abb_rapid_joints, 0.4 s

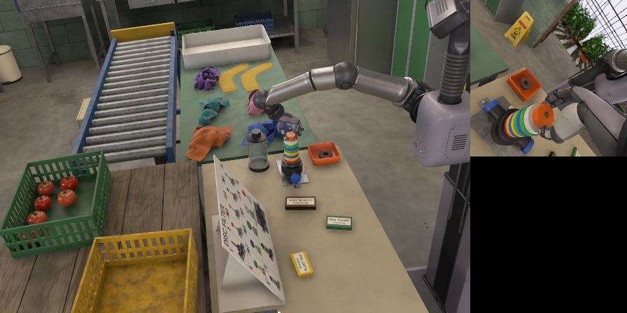R joints 120 -1 -24 58 9 -101 158, 493 -275 173, 0 -1 -100, -100 -4 0, 28, tips 2 20 103, 22 59 105, 6 61 105, -9 37 47. Torso joints 772. Base. Camera 750 1170 1093, -2 -83 -56, -99 10 -10
MoveAbsJ [120.1,-1.4,-24.3,58.1,9.0,-100.6,158.3], vmax, fine, tool0;
g_MoveTo 27.5;
Set_thumb [1.7,19.8,102.8];
Set_index [21.6,59.0,104.8];
Set_middle [6.5,60.8,105.3];
Set_ring [-9.0,36.5,46.7];
Set_torso [771.9];
Set_base [0.0,0.0,0.0];

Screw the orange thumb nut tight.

MoveAbsJ [120.8,-2.5,-24.1,59.6,6.7,-98.8,153.7], vmax, fine, tool0;
g_MoveTo 13.3;
Set_thumb [23.7,43.8,95.8];
Set_index [17.9,46.5,101.3];
Set_middle [5.2,48.0,101.0];
Set_ring [-9.0,36.6,46.7];
